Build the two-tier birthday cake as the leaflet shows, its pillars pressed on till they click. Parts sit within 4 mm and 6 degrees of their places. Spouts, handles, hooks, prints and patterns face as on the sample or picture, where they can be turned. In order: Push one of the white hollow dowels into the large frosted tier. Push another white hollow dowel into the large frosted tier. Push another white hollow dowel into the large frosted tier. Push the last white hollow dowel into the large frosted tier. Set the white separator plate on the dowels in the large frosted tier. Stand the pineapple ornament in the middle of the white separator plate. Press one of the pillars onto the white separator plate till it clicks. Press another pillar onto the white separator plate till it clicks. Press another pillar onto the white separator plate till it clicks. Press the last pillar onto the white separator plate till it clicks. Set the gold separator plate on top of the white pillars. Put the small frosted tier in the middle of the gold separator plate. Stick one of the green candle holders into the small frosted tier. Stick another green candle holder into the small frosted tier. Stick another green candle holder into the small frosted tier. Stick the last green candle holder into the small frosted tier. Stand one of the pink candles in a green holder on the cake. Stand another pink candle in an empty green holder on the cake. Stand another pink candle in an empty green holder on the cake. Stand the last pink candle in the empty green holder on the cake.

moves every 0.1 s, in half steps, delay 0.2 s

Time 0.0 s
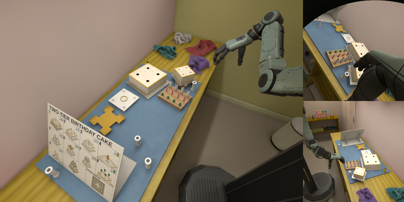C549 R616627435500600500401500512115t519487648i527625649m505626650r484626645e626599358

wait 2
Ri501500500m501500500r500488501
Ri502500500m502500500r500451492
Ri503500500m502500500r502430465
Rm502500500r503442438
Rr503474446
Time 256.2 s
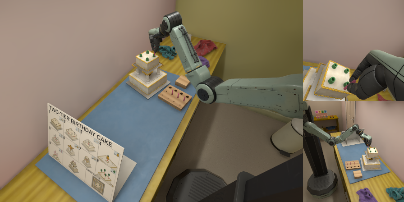C549 R504615456498599517458484589000t519545648i522567650m508554576r487551568e566612362

R443500530490498502500
R449508525490500502500
R454516519490500502500
R466518510492498501500
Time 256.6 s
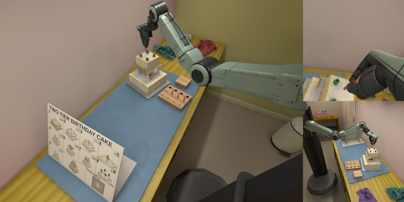C549 R491613463499600508457492590000t520545648i522567650m508554576r486552567e557594370

R479512506496498501500
R491508503498500501500
hold
hold
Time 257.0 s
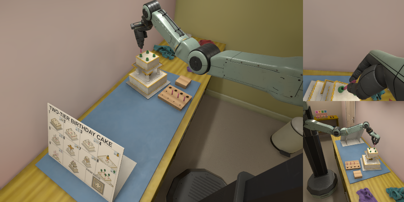C549 R484616465499600503456497590000t520545648i522567650m508554576r486552568e554581373

R502506499504500505500
R502510499507500506500
R504514499508500505500
R502512499508500505500
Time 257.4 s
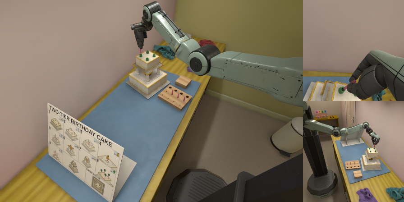C549 R484617465497600504457495590000t520545648i522567650m508554576r486552568e554582373

R502516499
R500516500
R500518500
R500520500
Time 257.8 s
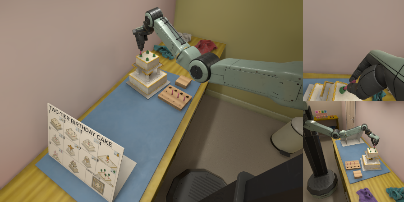C549 R484620466494599509457490590000t520545648i522567650m508554576r486552568e555590371

R502518499
R502516499
R500512500
R500514500500500500500t503512496i502487495
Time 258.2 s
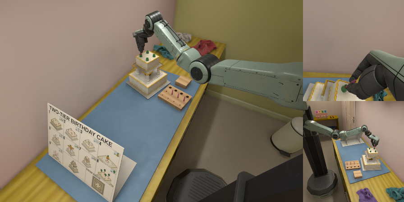C549 R484623466494599509457490590000t520545648i522567650m508554576r486552568e556591370

R500514500
R500514500
R500516500
R500516500
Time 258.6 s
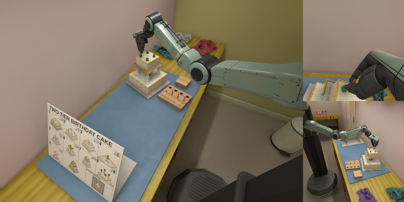C549 R484624466494599509457489590000t520545648i522567650m508554576r486552568e556592370

hold
hold
R500512500t501506499i501493498
R500508500t500501500i500499500
R500504500t500499500i500501500
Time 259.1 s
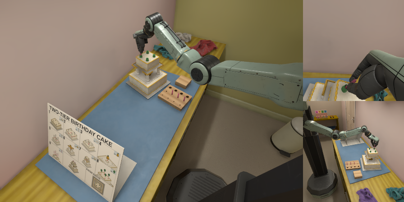C549 R484624466494599509457489590000t520546648i522567650m508554576r486552568e556592370

R501498502
R500492500t500499499i500501499
R502488499
R500474500t500495500i499505500m500500501r500500501
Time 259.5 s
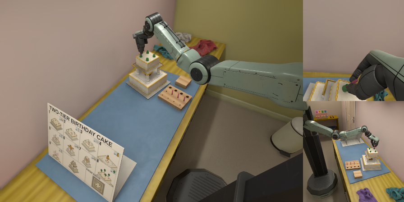C549 R484624466494599509457490590000t520544648i522569650m508554576r486552568e556592370

R500460500t500494500i499508500m500500502r500498505
R503450497i499506500m500499508r500499506
R509448495t500498500i500502500m500499505r500499506
R525456482499500498500t500499501m499499508r501499506
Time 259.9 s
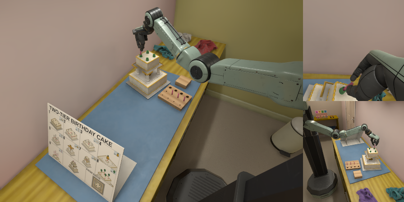C549 R484618466494599509457489590006t520539648i521575650m509554577r486550571e555590371

R546472468497500499500m499500506r501498505
R561496458497500499500m500500506r500499504
R568514454497500497500r500499502
R571532450m500500502
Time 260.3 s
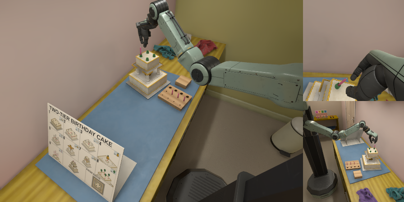C549 R491610461494599509457490590008t520537649i521576650m508552587r487549578e557593370

R575546449
R574560447495500498500
R573568450
R568576454
